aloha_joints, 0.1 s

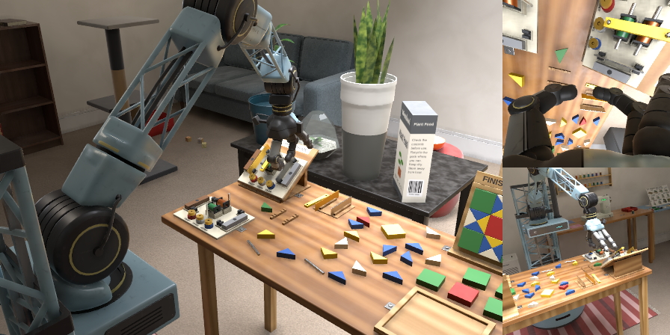R joints 1 42 22 87 -19 49 14, 815 185 148, 10 2 -99, 97 23 10, 25, tips 0 -27 158, 30 123 159, 0 21 160, -30 124 158. Torso joints 435. Base. Camera -212 -713 754, 64 65 -41, 71 -71 -2
[0.009, 0.736, 0.378, 1.518, -0.340, 0.847, 0.242, 0.16, 0.000, -0.027, 0.158, 0.030, 0.123, 0.159, 0.000, 0.021, 0.160, -0.030, 0.124, 0.158, 0.435, 0.000, 0.000, 0.000]

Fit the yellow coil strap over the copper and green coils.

[-0.001, 0.754, 0.338, 1.487, -0.330, 0.845, 0.316, 0.15, 0.000, -0.025, 0.158, 0.030, 0.125, 0.157, 0.000, 0.022, 0.160, -0.030, 0.125, 0.157, 0.435, 0.000, 0.000, 0.000]
